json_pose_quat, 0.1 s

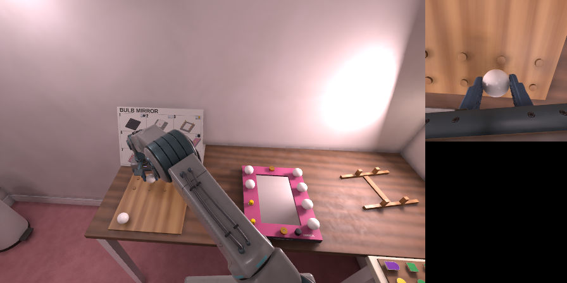R 576 413 60, 1 1 -100, -8 100 1, 41. Base. Camera 7 148 782, 75 -2 -67, -2 -100 0
{"arm": {"position": [0.576, 0.413, 0.060], "rotation": [0.003, -0.041, 0.999, 0.003], "gripper": 0.041}, "base": [0.000, 0.000, 0.000]}

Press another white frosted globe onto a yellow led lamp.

{"arm": {"position": [0.561, 0.359, 0.067], "rotation": [0.001, -0.041, 0.999, 0.001], "gripper": 0.031}}
